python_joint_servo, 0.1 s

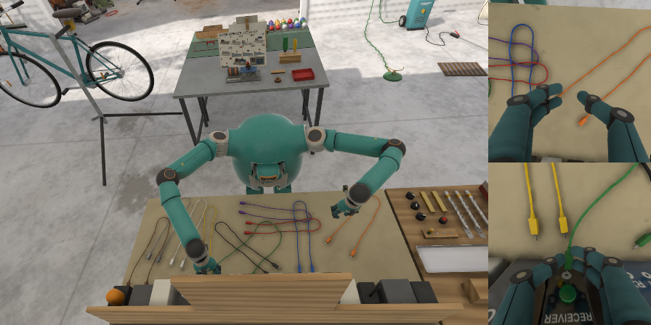R joints 112 62 -106 78 112 -62 -65, 600 -263 911, 11 8 -99, -13 99 7, 7, tips 0 -14 145, 12 10 146, -12 9 146. L joints 82 89 -54 115 112 -99 -41, 370 311 994, -22 -5 -97, -2 100 -5, 22, tips 0 20 145, 12 -19 146, -12 -19 146. Torso joints 450. Base. Camera 977 -11 2038, -67 -8 -74, -1 100 -10
right.servo_j([1.951, 1.090, -1.858, 1.356, 1.956, -1.084, -1.143])
right.gripper.move(0.007)
right.move_thumb(0.000, -0.014, 0.145)
right.move_index(0.012, 0.010, 0.146)
right.move_middle(-0.012, 0.009, 0.146)
left.servo_j([1.429, 1.554, -0.951, 2.013, 1.952, -1.723, -0.710])
left.gripper.move(0.022)
left.move_thumb(0.000, 0.020, 0.145)
left.move_index(0.012, -0.019, 0.146)
left.move_middle(-0.012, -0.019, 0.146)
torso.move(0.450)
base.move(0.000, 0.000, 0.000)

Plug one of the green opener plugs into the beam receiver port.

right.servo_j([1.941, 1.072, -1.850, 1.320, 1.962, -1.090, -1.160])
right.gripper.move(0.000)
right.move_thumb(0.000, -0.001, 0.139)
right.move_index(0.012, -0.001, 0.142)
right.move_middle(-0.012, -0.002, 0.141)
